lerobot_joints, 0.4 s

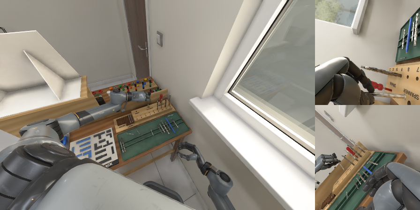R joints -22 30 -31 99 -59 29 155, 364 -19 57, -8 98 -18, 99 6 -16, 30, tips 17 23 123, 26 70 125, 6 70 124, -15 70 121. L joints 13 63 -37 82 -21 35 33, 610 279 122, 69 -23 -68, -11 91 -41, 0, tips 15 -39 124, 24 -56 125, 6 -45 64, -14 -42 57. Torso joints 696. Base. Head 20 48. Camera 125 28 665, 63 23 -74, 34 -94 0
{"right_j1.pos": -22.0, "right_j2.pos": 29.5, "right_j3.pos": -31.3, "right_j4.pos": 99.3, "right_j5.pos": -59.3, "right_j6.pos": 29.4, "right_j7.pos": 155.0, "right_grip.pos": 32, "right_thumb_x.pos": 17.0, "right_thumb_y.pos": 23.4, "right_thumb_z.pos": 123.5, "right_index_x.pos": 25.6, "right_index_y.pos": 70.1, "right_index_z.pos": 124.6, "right_middle_x.pos": 5.6, "right_middle_y.pos": 70.3, "right_middle_z.pos": 124.5, "right_ring_x.pos": -14.7, "right_ring_y.pos": 70.1, "right_ring_z.pos": 121.2, "left_j1.pos": 13.3, "left_j2.pos": 62.8, "left_j3.pos": -37.3, "left_j4.pos": 82.0, "left_j5.pos": -20.6, "left_j6.pos": 34.7, "left_j7.pos": 33.0, "left_grip.pos": 0, "left_thumb_x.pos": 15.3, "left_thumb_y.pos": -38.8, "left_thumb_z.pos": 123.5, "left_index_x.pos": 24.3, "left_index_y.pos": -55.6, "left_index_z.pos": 124.7, "left_middle_x.pos": 5.6, "left_middle_y.pos": -44.7, "left_middle_z.pos": 63.7, "left_ring_x.pos": -13.5, "left_ring_y.pos": -42.4, "left_ring_z.pos": 56.6, "t1.pos": 695.6, "forward.pos": 0.0, "left.pos": 0.0, "turn_left.pos": 0.0, "pan.pos": 20.2, "tilt.pos": 48.0}

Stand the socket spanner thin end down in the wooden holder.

{"right_j1.pos": -22.0, "right_j2.pos": 29.5, "right_j3.pos": -31.3, "right_j4.pos": 99.2, "right_j5.pos": -59.2, "right_j6.pos": 29.5, "right_j7.pos": 155.0, "right_grip.pos": 32, "right_thumb_x.pos": 17.1, "right_thumb_y.pos": 23.0, "right_thumb_z.pos": 123.8, "right_index_x.pos": 25.6, "right_index_y.pos": 69.7, "right_index_z.pos": 124.7, "right_middle_x.pos": 5.6, "right_middle_y.pos": 69.9, "right_middle_z.pos": 124.6, "right_ring_x.pos": -14.8, "right_ring_y.pos": 70.4, "right_ring_z.pos": 121.2, "left_j1.pos": 16.0, "left_j2.pos": 61.3, "left_j3.pos": -38.8, "left_j4.pos": 78.6, "left_j5.pos": -20.8, "left_j6.pos": 35.6, "left_j7.pos": 32.9, "left_grip.pos": 0, "left_thumb_x.pos": 19.9, "left_thumb_y.pos": -43.4, "left_thumb_z.pos": 121.6, "left_index_x.pos": 24.3, "left_index_y.pos": -49.6, "left_index_z.pos": 122.7, "left_middle_x.pos": 5.6, "left_middle_y.pos": -44.7, "left_middle_z.pos": 63.6, "left_ring_x.pos": -13.5, "left_ring_y.pos": -42.4, "left_ring_z.pos": 56.5, "t1.pos": 695.6, "forward.pos": 0.0, "left.pos": 0.0, "turn_left.pos": 0.0, "pan.pos": 20.2, "tilt.pos": 48.0}
